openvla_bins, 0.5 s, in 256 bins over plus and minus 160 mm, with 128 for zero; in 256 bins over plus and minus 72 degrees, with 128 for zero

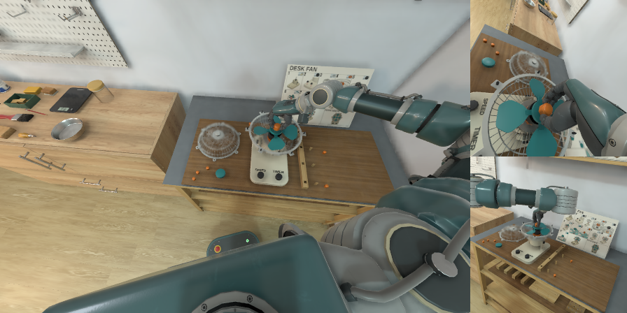R 176 -129 656, 1 49 87, -82 -49 29, 20, tips 15 28 124, 24 62 125, 6 64 126, -10 40 58, -22 41 53. Base. Head -14 60. Camera 723, 0 -49 -87

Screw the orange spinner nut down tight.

127 128 128 128 158 182 14 128 128 128 128 128 128 128 128 128 127 129 127 128 128 127 128 128 128 128 128
